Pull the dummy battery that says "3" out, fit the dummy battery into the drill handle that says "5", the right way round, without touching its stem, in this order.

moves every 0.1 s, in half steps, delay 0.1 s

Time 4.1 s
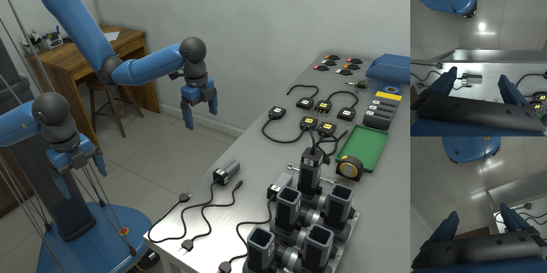C537 R411645399500600500572500570094e338610421 L487645462500600500572500570094e416609492

hold
B501501501
B504502504
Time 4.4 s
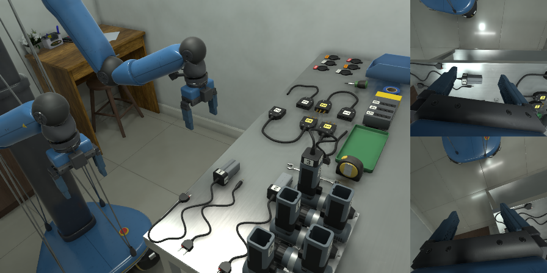C537 R411645399500600500572500570094e338610421 L487645462500600500572500570094e416609492

B508504509
B513506514
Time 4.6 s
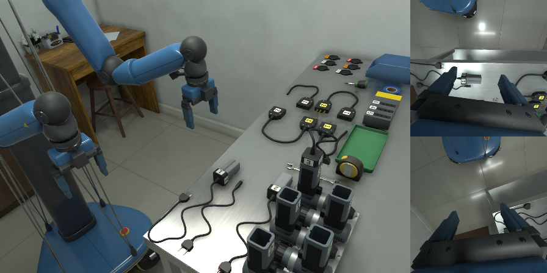C537 R412645399500600500571500570094e339610421 L488645463500600500571500570094e417609492

B517508517
B520509521
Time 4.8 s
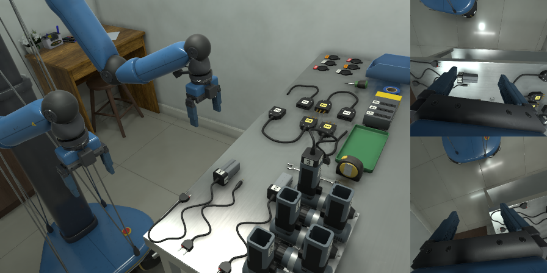C537 R418645400500600500569500572094e343610420 L492645466500600500570500572094e420609493

B523511525
B526513529
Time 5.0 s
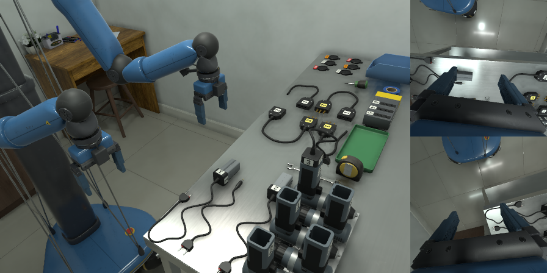C537 R424645401500600500568500574094e349610418 L496645468500600500568500574094e424609494

B528514531
B530515533
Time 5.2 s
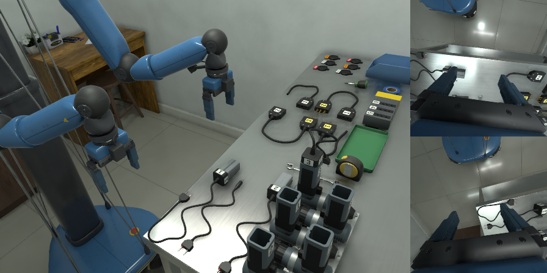C537 R433645403500600500564500577094e358610417 L502645473500600500564500577094e429609496

B532516536
B534517537
